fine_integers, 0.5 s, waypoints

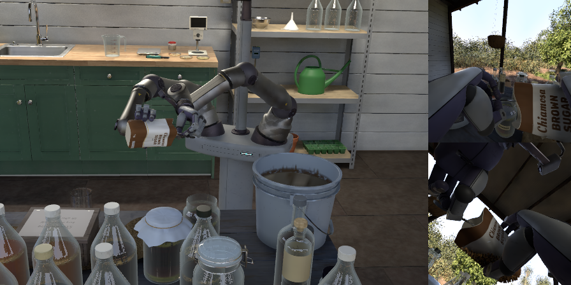R 816 -74 322, 92 38 -10, 4 17 98, 78, tips 18 1 137, 27 97 139, 5 93 138, -16 96 134. L 762 32 288, 77 4 -64, -28 -88 -38, 0, tips 18 -41 112, 24 -58 113, 6 -37 102, -11 -28 77. Camera 2185 616 856, -89 -30 -35, -33 94 3
81609,-7438,32163,9256,16268,13319,7779,1845,88,13684,2668,9726,13888,550,9309,13803,-1582,9598,13413,76236,3177,28778,-25754,6186,-11859,0,1800,-4120,11216,2370,-5787,11311,550,-3672,10151,-1084,-2761,7737

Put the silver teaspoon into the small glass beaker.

81576,-7400,32270,9250,16263,13308,6227,1698,1897,13723,2657,9372,13919,550,8474,13691,-1579,9468,13410,72085,5963,29778,-24791,4434,-11248,0,1809,-4149,11141,2370,-5629,11164,550,-3829,10433,-1083,-2776,7806
